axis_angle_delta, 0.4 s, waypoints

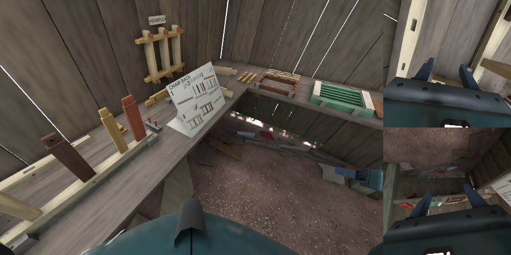R 329 -502 179, 65 -17 -74, 25 97 0, 80. L 294 618 140, 22 -11 -97, -47 -88 -1, 62. Base. Head 0 43. Camera 112 -1 576, 73 0 -68, 0 -100 0

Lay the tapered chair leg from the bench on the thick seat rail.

right position: 0.1 0.0 0.0; rotation: -0.62 0.75 -0.24 0.1
left position: 0.0 0.0 -0.1; rotation: -0.56 0.40 -0.73 0.1
base: -1.5 4.4 -6.2
